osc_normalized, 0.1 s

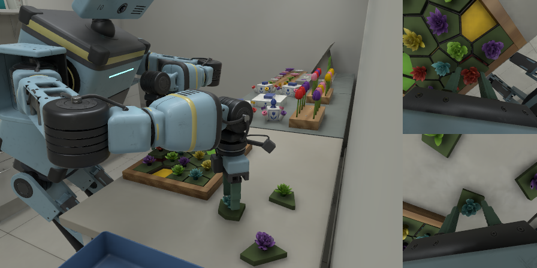R 542 -259 43, 0 0 -100, 38 -92 0, 52. L 287 -22 67, -1 1 -100, -97 -23 1, 40. Base. Camera 605 -857 432, -20 92 -35, 98 20 -4

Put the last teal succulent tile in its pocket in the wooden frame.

[0.000, 0.000, -0.019, 0.000, 0.000, 0.000, 0.11, -0.008, 0.002, -0.038, 0.000, 0.000, 0.000, 0.32, 0.000, 0.000, 0.000]
